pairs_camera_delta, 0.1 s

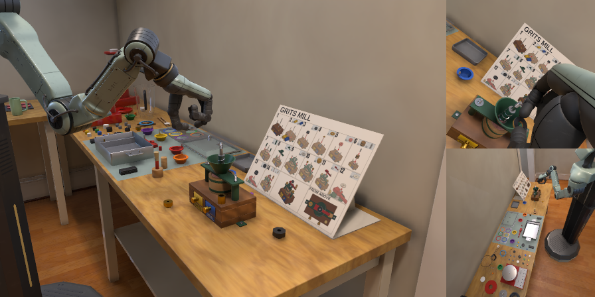R -82 -51 1011, 4 93 36, 85 -22 48, 8, tips 23 37 128, 24 73 131, 8 53 82, -13 50 72. Base. Camera 1327, 0 -94 -33

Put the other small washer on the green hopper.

position x=+0 y=+0 z=+1 rotation rx=-0.1 ry=+0.0 rz=+0.0 grip=-3 thumb thumb_x=+0 thumb_y=+1 thumb_z=-1 index index_x=+1 index_y=-3 index_z=-1 middle middle_x=+0 middle_y=+0 middle_z=+0 ring ring_x=+0 ring_y=+0 ring_z=-1 | base forward=+0 left=+0 turn_left=-1.5
